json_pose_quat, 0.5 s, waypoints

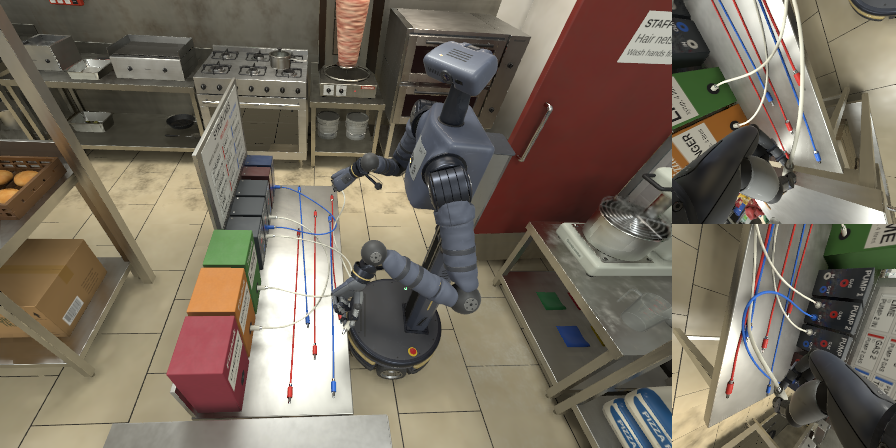R 381 -187 164, 29 -72 -63, 69 62 -39, 3, tips 15 35 124, 16 60 125, 7 45 62, -10 43 55, -22 42 50. L 309 468 164, -3 86 -52, -66 37 66, 3, tips 17 -35 124, 16 -60 125, 6 -45 62, -10 -43 56, -22 -42 51. Base. Camera 366 924 1002, 1 -72 -70, -100 -7 6
{"right": {"position": [0.381, -0.187, 0.164], "rotation": [0.283, 0.295, 0.854, -0.324], "gripper": 0.003, "thumb": [0.015, 0.035, 0.124], "index": [0.016, 0.060, 0.125], "middle": [0.007, 0.045, 0.062], "ring": [-0.010, 0.043, 0.055], "little": [-0.022, 0.042, 0.050]}, "left": {"position": [0.309, 0.468, 0.164], "rotation": [0.160, -0.313, 0.813, 0.465], "gripper": 0.003, "thumb": [0.017, -0.035, 0.124], "index": [0.016, -0.060, 0.125], "middle": [0.006, -0.045, 0.062], "ring": [-0.010, -0.043, 0.056], "little": [-0.022, -0.042, 0.051]}, "base": [0.000, 0.000, 0.000]}

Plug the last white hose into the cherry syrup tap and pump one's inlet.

{"right": {"position": [0.407, -0.069, 0.176], "rotation": [0.334, 0.162, 0.893, -0.255], "gripper": 0.000, "thumb": [0.016, 0.051, 0.118], "index": [0.019, 0.044, 0.119], "ring": [-0.010, 0.043, 0.056], "little": [-0.021, 0.042, 0.050]}, "left": {"position": [0.342, 0.510, 0.174], "rotation": [0.237, -0.186, 0.856, 0.420], "gripper": 0.000, "thumb": [0.017, -0.045, 0.120], "index": [0.017, -0.047, 0.121], "ring": [-0.011, -0.043, 0.056], "little": [-0.021, -0.042, 0.051]}}
